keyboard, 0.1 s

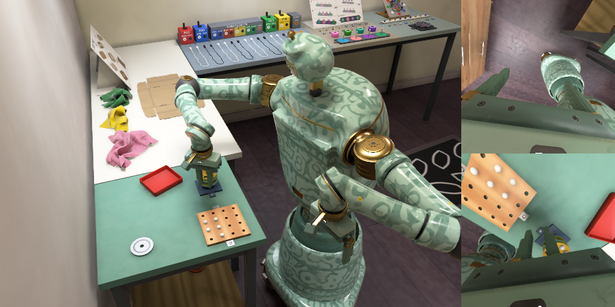R -117 828 970, 0 100 1, -95 0 32, 23. L 232 788 662, 8 100 4, -50 0 87, 110. Base. Camera 924, -2 59 81, 100 4 0

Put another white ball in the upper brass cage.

R> d7 f6 s18 e1
